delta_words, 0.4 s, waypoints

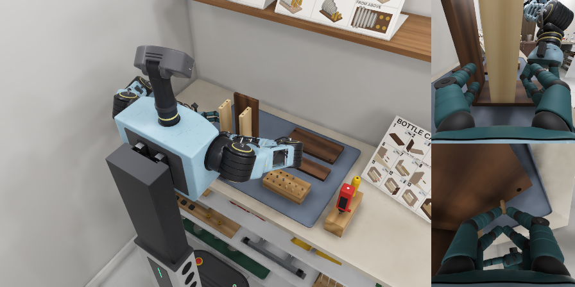R -100 1234 1169, -24 83 50, -96 -13 -25, 5, tips 18 -9 131, 19 12 132, -19 6 131, -19 -8 130. L -88 1156 1270, 82 -2 -58, -58 2 -82, 86, tips 19 51 131, 19 -52 131, -19 -51 131, -19 51 131. Base. Camera 1291, -6 71 71, 100 8 0

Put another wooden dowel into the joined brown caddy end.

R right 0 tipaway 0 open 12t500492500i500504500m500508500r500494500 L right 1 open 1t500501500i500500499m500500500r500500500 B500500500
